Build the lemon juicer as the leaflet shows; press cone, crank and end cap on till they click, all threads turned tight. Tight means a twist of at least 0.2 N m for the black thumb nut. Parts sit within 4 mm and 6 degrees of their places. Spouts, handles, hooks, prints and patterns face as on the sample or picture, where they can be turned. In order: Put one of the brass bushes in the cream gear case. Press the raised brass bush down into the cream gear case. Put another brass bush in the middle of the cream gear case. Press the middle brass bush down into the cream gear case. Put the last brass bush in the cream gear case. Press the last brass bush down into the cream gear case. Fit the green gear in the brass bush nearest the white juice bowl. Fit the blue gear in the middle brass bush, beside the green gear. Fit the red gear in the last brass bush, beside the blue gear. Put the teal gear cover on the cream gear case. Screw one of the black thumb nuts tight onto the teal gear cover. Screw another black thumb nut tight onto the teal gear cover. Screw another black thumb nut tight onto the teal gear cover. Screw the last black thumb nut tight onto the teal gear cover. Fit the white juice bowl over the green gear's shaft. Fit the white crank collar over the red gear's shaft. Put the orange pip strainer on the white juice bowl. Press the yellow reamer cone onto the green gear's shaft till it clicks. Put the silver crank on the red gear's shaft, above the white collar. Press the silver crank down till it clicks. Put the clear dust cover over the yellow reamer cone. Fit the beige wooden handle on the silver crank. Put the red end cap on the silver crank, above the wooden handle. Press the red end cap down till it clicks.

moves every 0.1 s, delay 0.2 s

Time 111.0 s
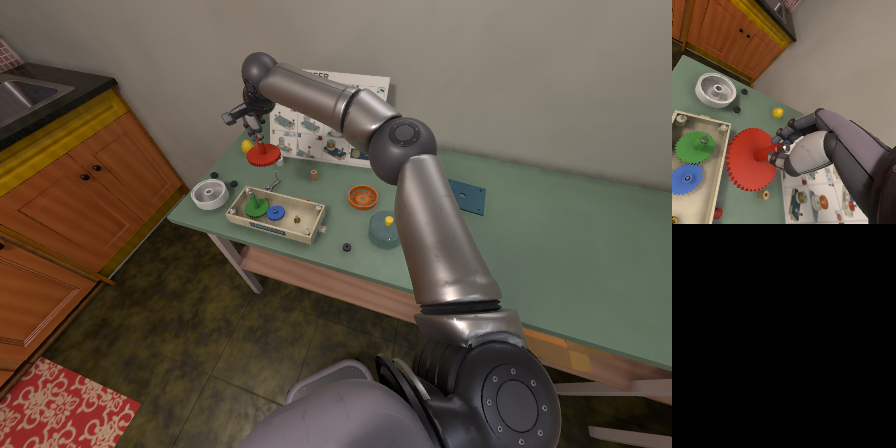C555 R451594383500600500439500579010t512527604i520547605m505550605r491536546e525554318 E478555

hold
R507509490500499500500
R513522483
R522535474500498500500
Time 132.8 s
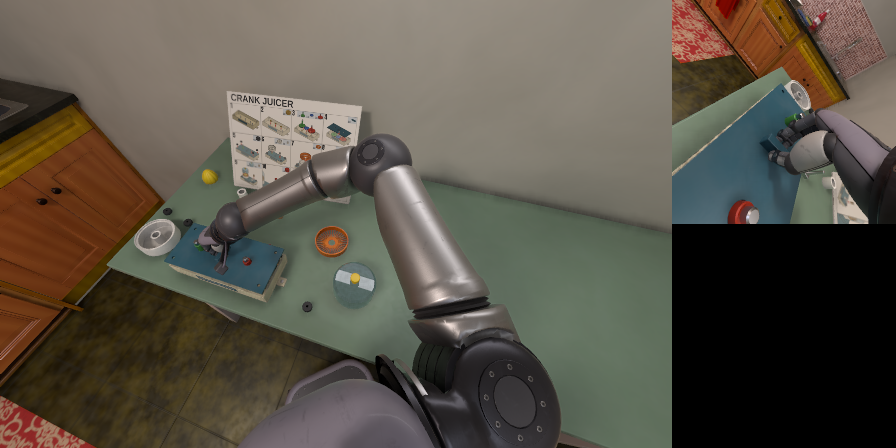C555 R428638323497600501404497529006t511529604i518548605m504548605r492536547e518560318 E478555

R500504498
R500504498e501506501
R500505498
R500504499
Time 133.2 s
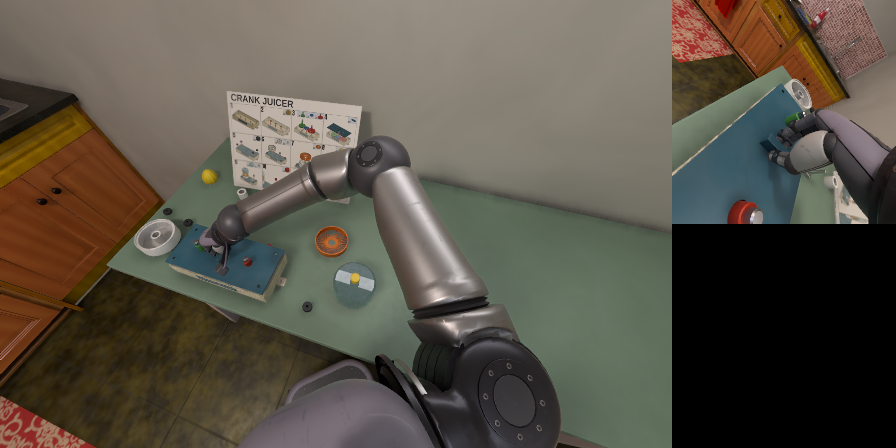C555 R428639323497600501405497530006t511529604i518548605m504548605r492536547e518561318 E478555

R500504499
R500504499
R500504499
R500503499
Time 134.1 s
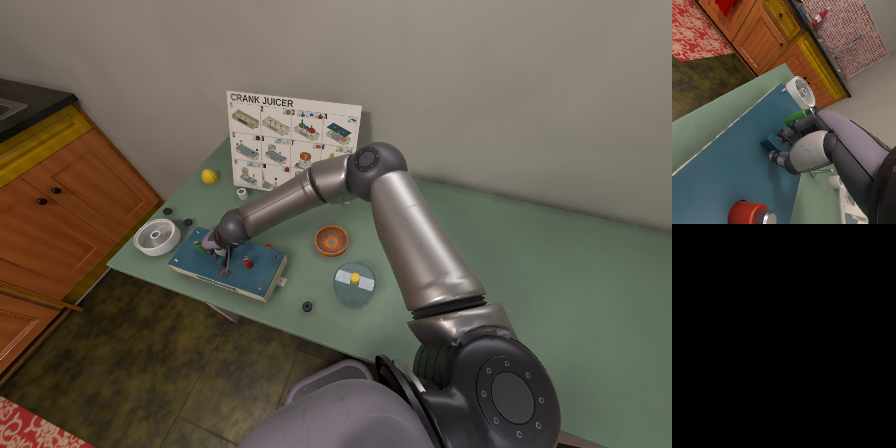C555 R428642323497600501405497530007t511529604i518548606m504548605r492536547e517563318 E478555

Rt500499500i500502500m500501500
Rt500498500i499503500m500503500
Rt500497500i499504500m500504500
Rt500493500i500508500m500508500r500499502
Ri501508500r500499504
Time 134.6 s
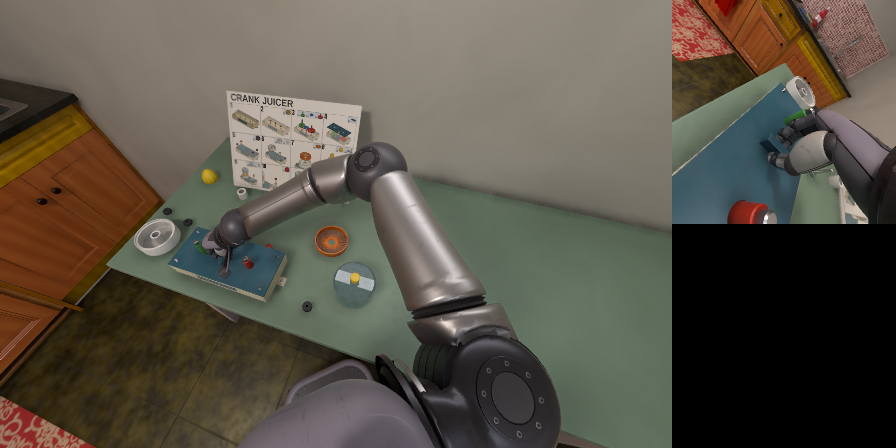C555 R428642323497600501405497530013t512526604i518551606m504551605r492536547e517563318 E478555

Rt501496500m501505500r500498505
Ri501502500r500499505
Rr500499505
Ri501500500r500500503
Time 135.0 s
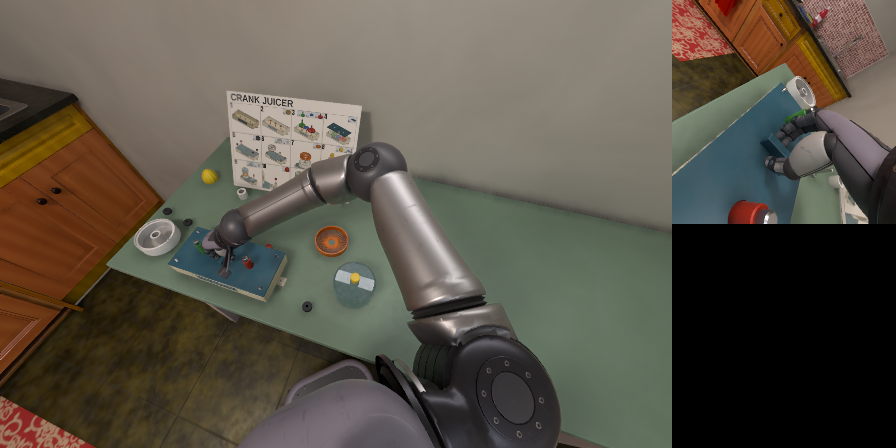C555 R428642323497600501405497530026t512520604i519559606m505558605r492534552e517563318 E478555

Rr500500502
R500499499
R500497499
R500489499
R500476499
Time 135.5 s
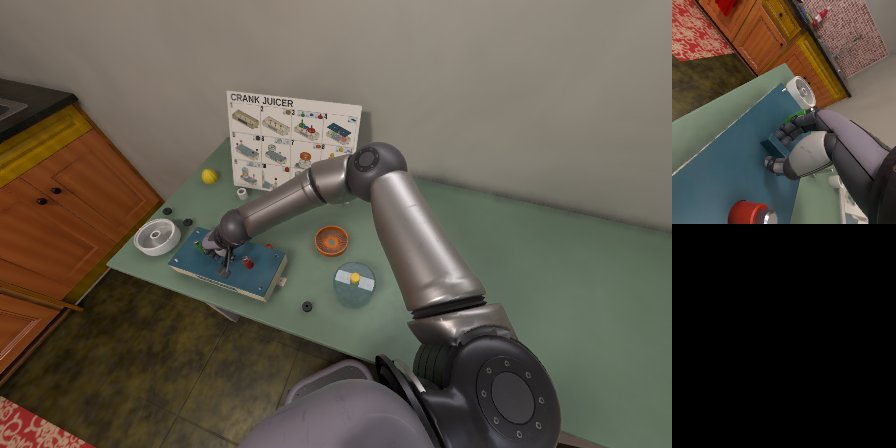C555 R428642323497600501405497530026t512520604i520559606m505558605r492534555e517563318 E478555

R500465499
R500460499
R500466498
hold
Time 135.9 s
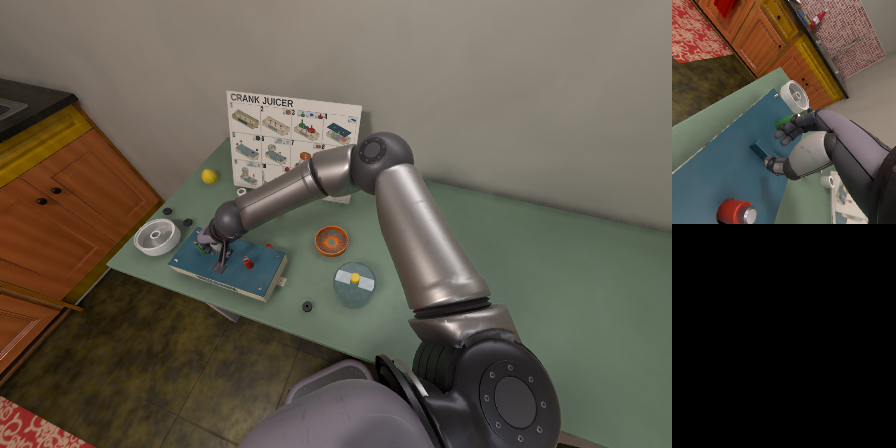C555 R428632323497600502405497530026t512520604i520559606m505558605r492534555e519557318 E478555

R500492499
hold
hold
hold
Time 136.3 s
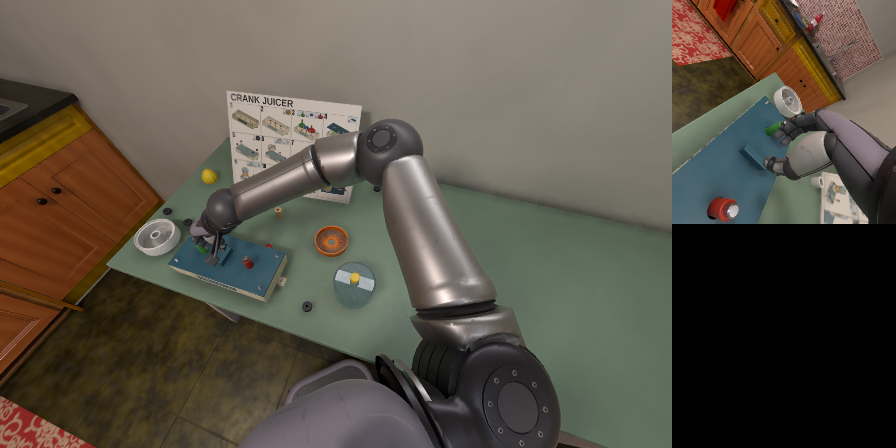C555 R428627323497600501405497530026t512520604i520559606m505558605r492534555e520553317 E478555

hold
hold
R499500499
hold
hold
R500500499
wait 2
Rt500499500i500502500
Rt500493501i499509501m499493495
Rt500482502i496520501m499482481
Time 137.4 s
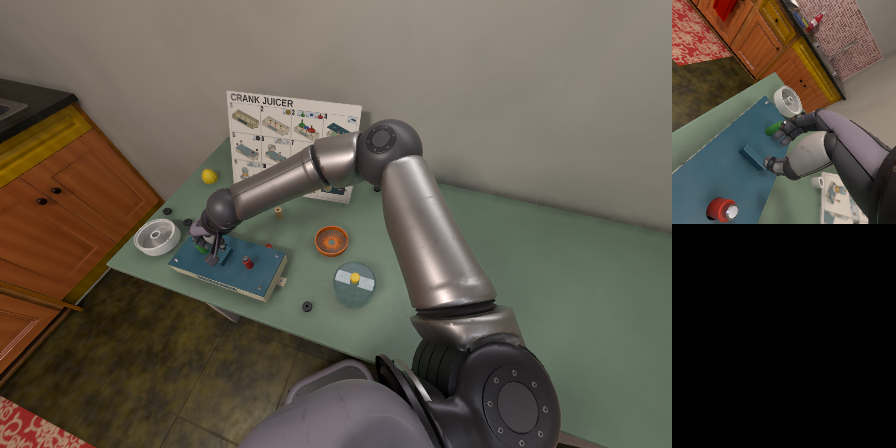C555 R428628323497600501405497530026t512520604i520559606m505558605r492534555e520554317 E478555

Rt500475500i496525499m500481468
Rt501477498i495520497m501488468
Ri496511497m501496480
Rt500493498m500498492
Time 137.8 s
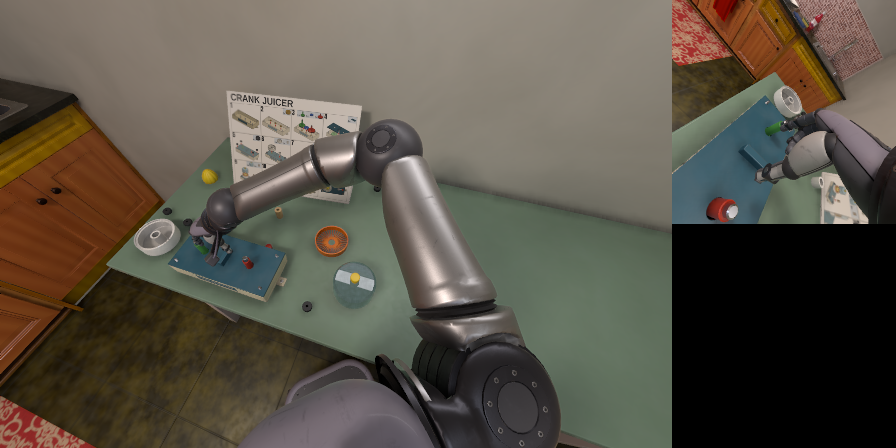C555 R428628323497600501405497530053t513496605i516585605m505538574r492534555e520554317 E478555

Rm500499495
Rm500500496
R507498504500501500500t500509500i500492501e508503503
R519495512500504500500t500512497i500489497
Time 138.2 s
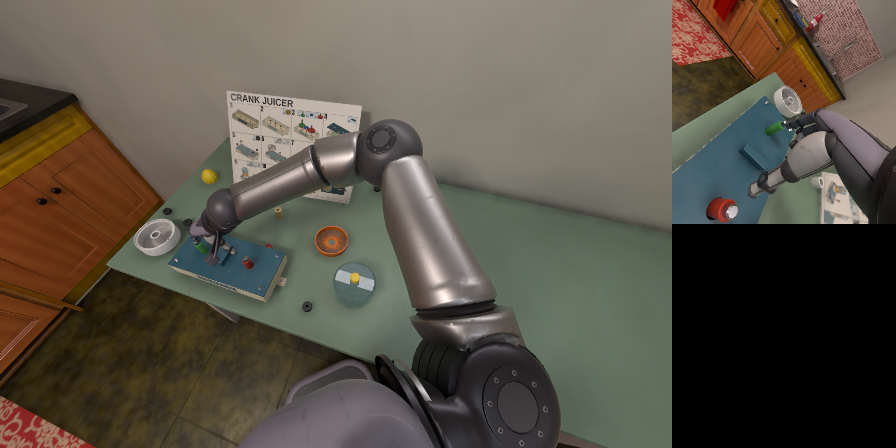C555 R428628323497600501405497530061t513489603i513589604m505536564r492534555e520554317 E478555

R534491522500507500500t500513493i500488492
R545488530500510500500t500513487i500488487
R552487533500512500500t500511490i500490490
R554487535500513500500t500505497i500496498e549493499
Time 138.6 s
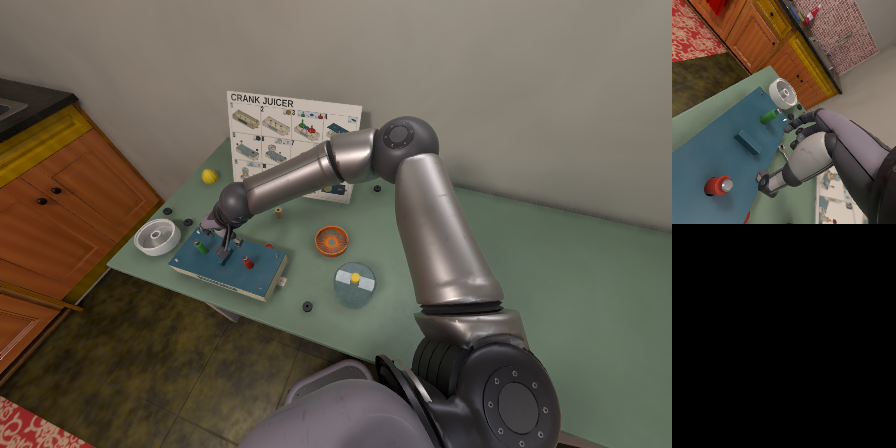C555 R437626330497600502407497536037t513505597i513572597m505537563r492534555e529552318 E478555

R555486536500512499500t500504499i500497499m500500499r500500499e548496497
R555486536500512499500t500504499i500498499m501500500r500501500e548497494
R555486536499512499500t500502498i500499498m501500500r500500501e545497492
R554487536500512500500t500501498i500497499m500500501r500500501e543499490
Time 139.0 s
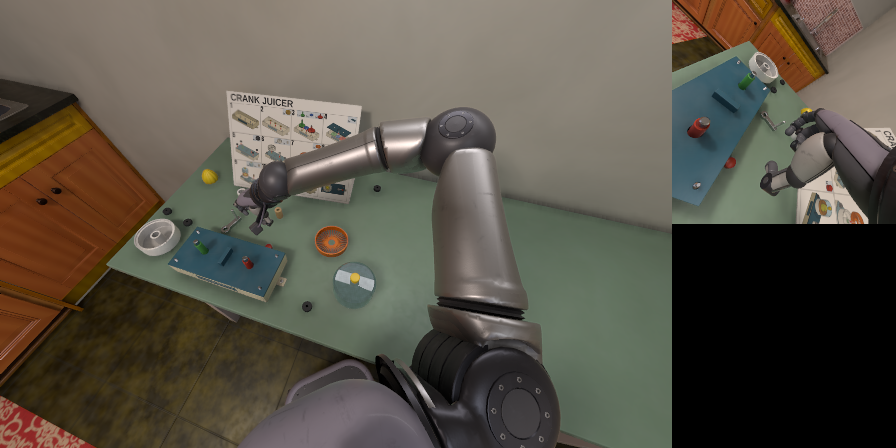C555 R456621342498600502413497550026t513513592i513566592m505537562r492534555e546550318 E478555

R554487535500512499500t500503499i501495499m499500500r500500499e540501489
R554487535500513499500t501509498i502489497m500500497r500500497e538503488
R554486536500513499500t500501500i500498500m500500499r500500499
R554486536500513499500i499503501m500500501r500500501
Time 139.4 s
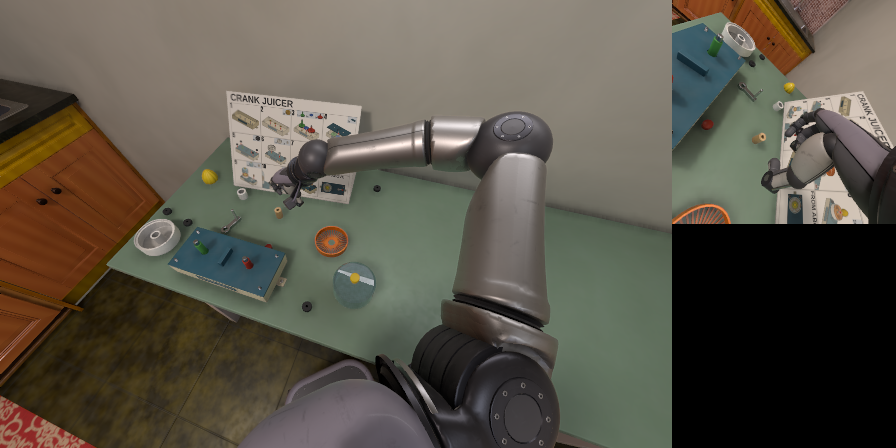C555 R475617355498600502422497562019t513517590i514560590m505537562r492534554e561550314 E478555

R554486536500512500500
R554486536499512500500
R554486536500512500500e522507489
R555487536500512499500i500501500e518508491
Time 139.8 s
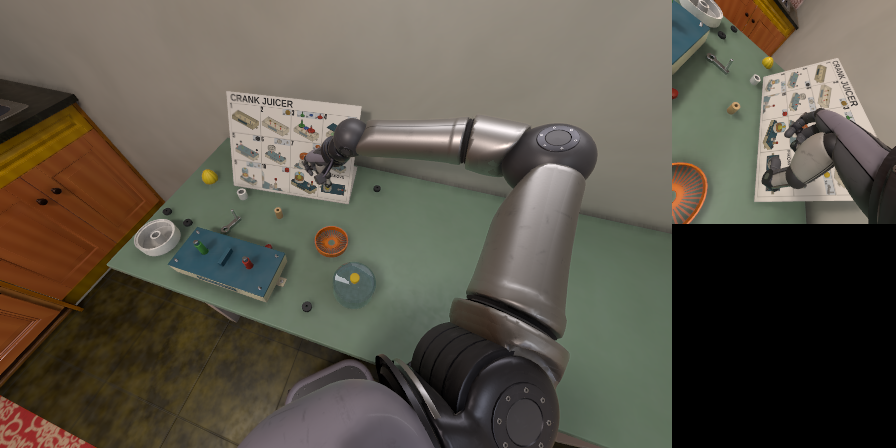C555 R494612368498600501432498573022t513516590i513563591m505537562r492534555e571551310 E478555

R554487536500512499500e515508492
R554486536500513499500e511506494
R551493534500513499500
R547506531500512500500
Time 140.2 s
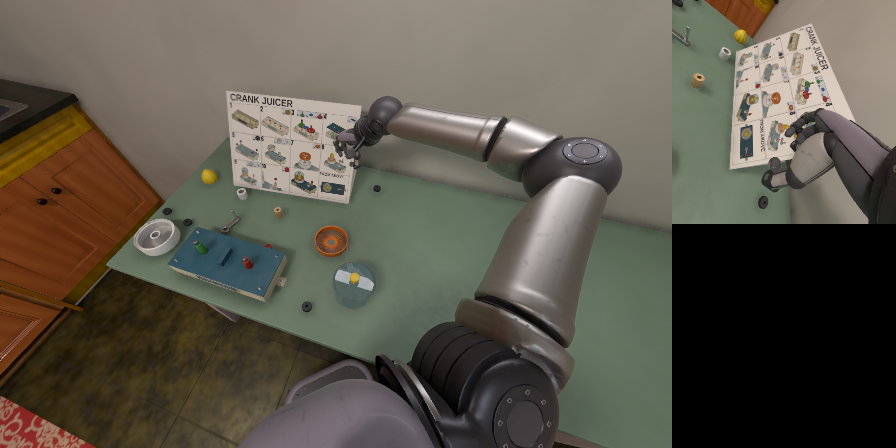C555 R513608381499600501443498582022t513515590i513564591m505537563r492534555e576554307 E478555

R539525525500512500500
R530543519500512500500
R522556514500513499500
R517562512500513499500e490519511
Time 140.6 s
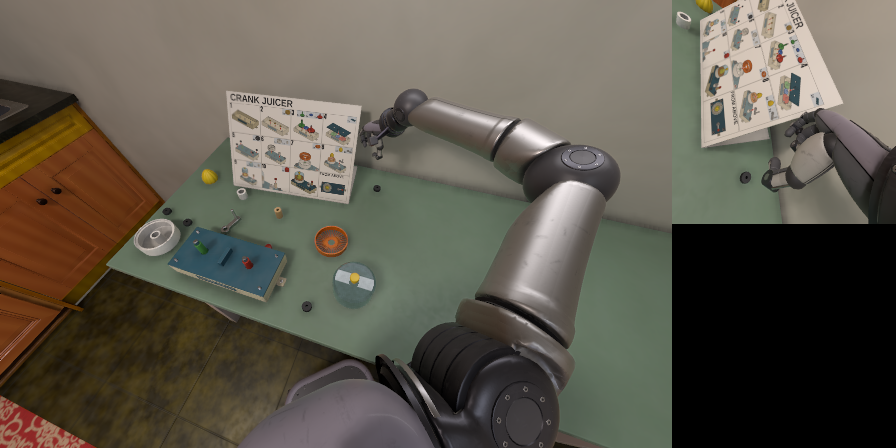C555 R528614391499600501456499590022t513515590i513564591m505537563r492534555e577557307 E478555

R516563511500512499500
R516562511500512500500
R515556510500511500500
R513547508500509500500
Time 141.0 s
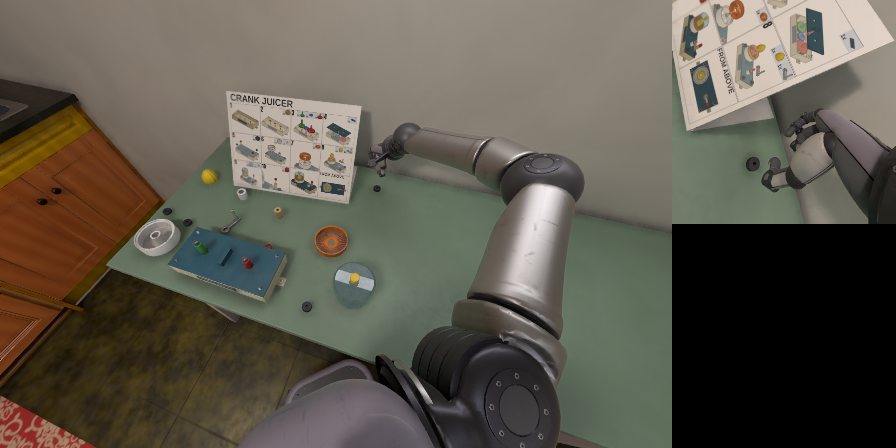C555 R534636396500600500470500595022t513515590i513564591m505537563r492534555e572564312 E478555

R508532505500506500500
R504517502
hold
hold
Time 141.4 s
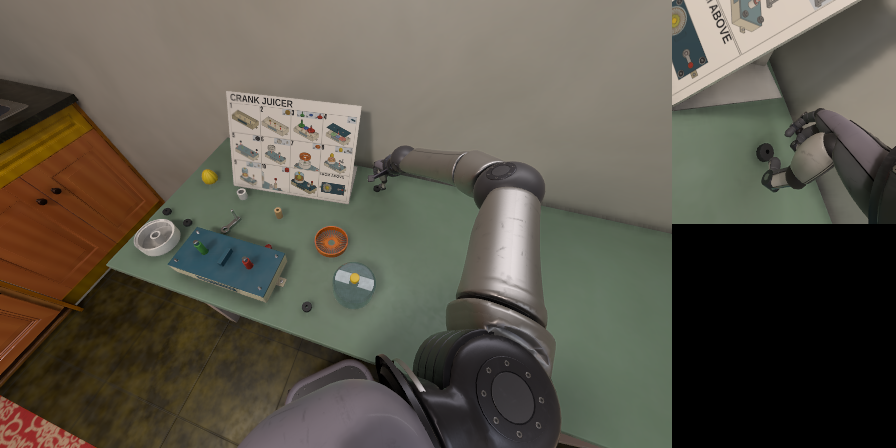C555 R538649398500600500478500598022t513515590i513564591m505537563r492534555e568570315 E478555

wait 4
R499498499
hold
hold
hold
R500506499
R500514499
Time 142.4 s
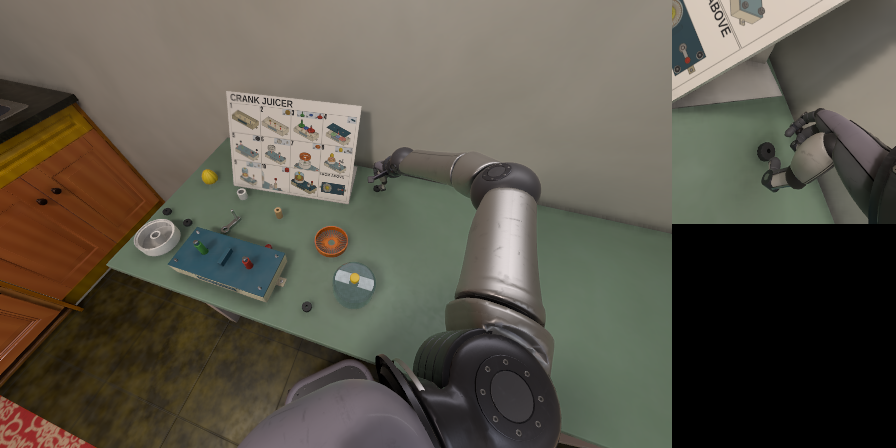C555 R537650398500600500478500598022t513515590i513564591m505537563r492534555e567570315 E478555

R500519499
R500518499
R500514499
R500511499
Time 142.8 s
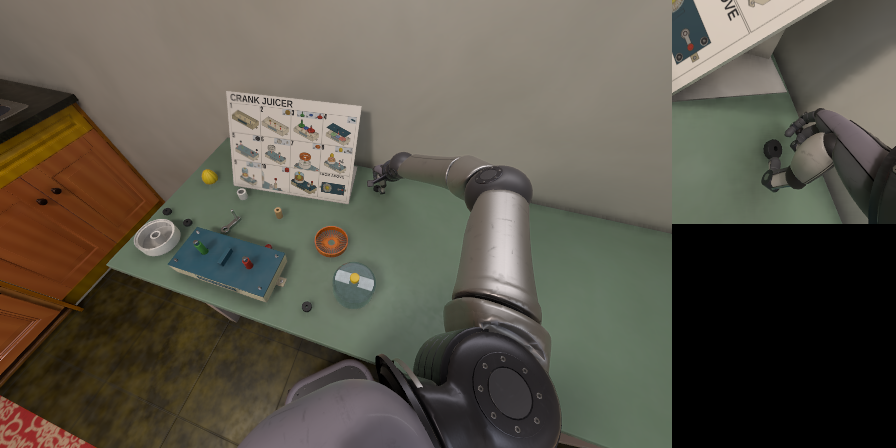C555 R538655398499600500478500598022t513515590i513564591m505537563r492534555e565573316 E478555

hold
hold
hold
R499499499
